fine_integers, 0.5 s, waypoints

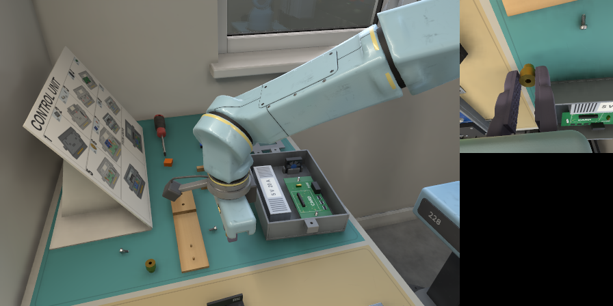R 639 -69 73, 0 1 -100, 1 -100 -1, 16. Base. Camera 739 308 495, -21 -80 -57, -97 25 1
63862,-6854,7278,-31364,-98,51,1642,0,0,0

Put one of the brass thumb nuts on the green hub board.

47450,-10245,9660,-31363,-84,104,0,1,22,0
